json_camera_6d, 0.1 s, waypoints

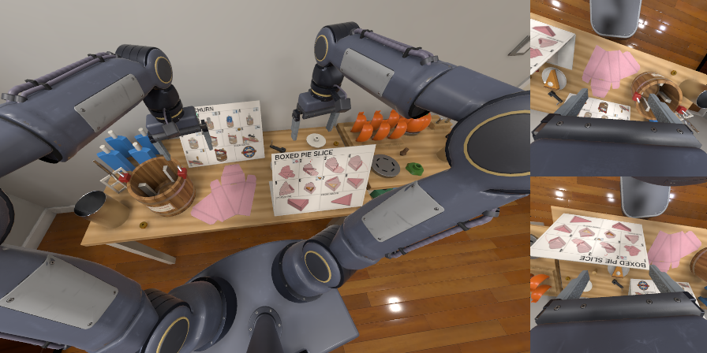R 144 -139 541, 0 56 83, -94 27 -18, 110. L -221 -76 512, 0 56 83, -94 27 -18, 110. Base. Camera 779, 0 -56 -83
{"right": {"position": [0.144, -0.139, 0.541], "rotation": [0.331, 0.783, -0.527, -0.944, 0.274, -0.184], "gripper": 0.110}, "left": {"position": [-0.221, -0.076, 0.512], "rotation": [0.330, 0.783, -0.527, -0.944, 0.274, -0.184], "gripper": 0.110}, "base": [0.000, 0.000, 0.000]}

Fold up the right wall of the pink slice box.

{"right": {"position": [0.145, -0.139, 0.540], "rotation": [0.331, 0.784, -0.526, -0.944, 0.275, -0.184], "gripper": 0.110}, "left": {"position": [-0.220, -0.076, 0.511], "rotation": [0.330, 0.784, -0.526, -0.944, 0.275, -0.184], "gripper": 0.110}, "base": [-0.016, -0.042, 0.087]}
